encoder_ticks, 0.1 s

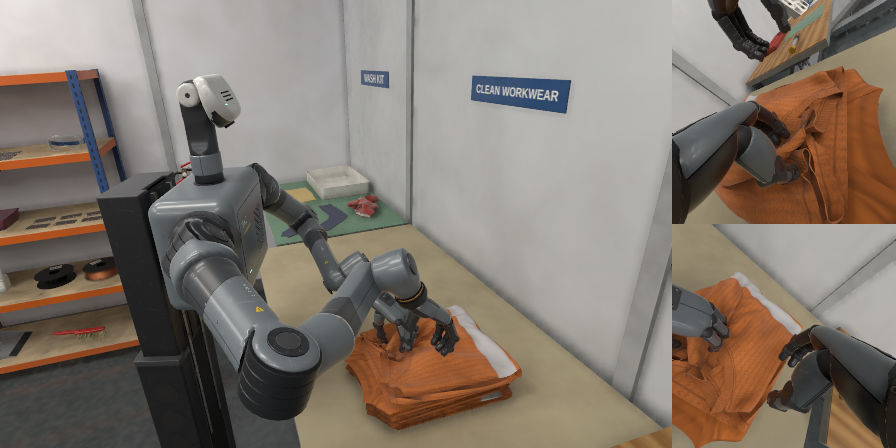R joints 52 67 -67 130 47 -68 62, 498 -114 192, -16 -6 -99, 94 29 -17, 50, tips 17 14 124, 27 80 124, 6 80 124, -16 80 121. L joints 22 50 -65 123 9 -51 48, 448 30 82, 8 -7 -99, -80 59 -10, 42, tips 17 -17 124, 26 -76 125, 6 -76 125, -15 -76 121. Torso joints 733. Base. Camera 358 -856 791, -4 92 -38, 100 2 -6
2640,2813,1281,3525,2584,1269,2758,50,17,14,124,27,80,124,6,80,124,-16,80,121,2297,2614,1309,3449,2154,1471,2589,42,17,-17,124,26,-76,125,6,-76,125,-15,-76,121,733,0,0,2048

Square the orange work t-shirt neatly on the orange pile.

2640,2813,1281,3523,2585,1271,2756,50,17,13,123,26,80,125,6,80,124,-16,80,121,2328,2607,1302,3448,2201,1427,2583,35,17,-22,124,26,-71,125,6,-72,125,-15,-71,121,733,0,0,2048
